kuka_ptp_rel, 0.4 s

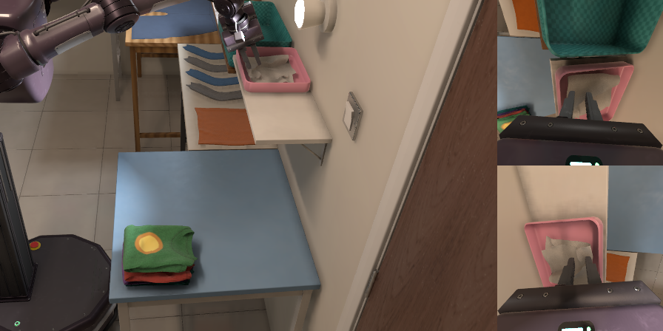R joints 115 -14 -129 31 -65 34 53, 724 12 460, 42 4 -91, -91 0 -42, 20. L joints 107 18 -93 50 -74 8 32, 725 119 462, 41 -21 -89, 91 0 42, 20. Torso joints 829. Base. Camera 440 -1365 1203, 17 76 -63, 99 -14 9

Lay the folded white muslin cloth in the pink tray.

R: PTP_REL {A1 4.10, A2 6.28, A3 6.98, A4 10.78, A5 0.23, A6 -9.40, A7 2.38}
L: PTP_REL {A1 2.53, A2 3.82, A3 -0.34, A4 7.19, A5 2.11, A6 -1.88, A7 3.10}
